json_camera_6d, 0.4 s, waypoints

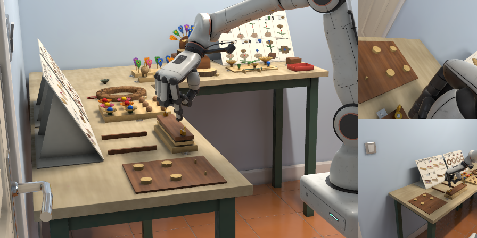R 1 -12 1799, -3 98 22, -72 14 -68, 0, tips 30 62 114, 24 68 177, 9 62 106, -14 57 94, -32 55 85. Base. Camera 562, -3 -96 -26
{"arm": {"position": [0.001, -0.012, 1.799], "rotation": [0.697, 0.175, -0.695, -0.717, 0.135, -0.684], "gripper": 0.000, "thumb": [0.030, 0.062, 0.114], "index": [0.024, 0.068, 0.177], "middle": [0.009, 0.062, 0.106], "ring": [-0.014, 0.057, 0.094], "little": [-0.032, 0.055, 0.085]}, "base": [0.000, 0.000, 0.000]}

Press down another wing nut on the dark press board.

{"arm": {"position": [-0.005, 0.004, 1.806], "rotation": [0.698, 0.173, -0.695, -0.716, 0.134, -0.685], "gripper": 0.000, "thumb": [0.030, 0.063, 0.113], "index": [0.024, 0.068, 0.177], "middle": [0.009, 0.062, 0.106], "ring": [-0.014, 0.057, 0.094], "little": [-0.032, 0.055, 0.085]}, "base": [0.000, 0.000, 0.000]}
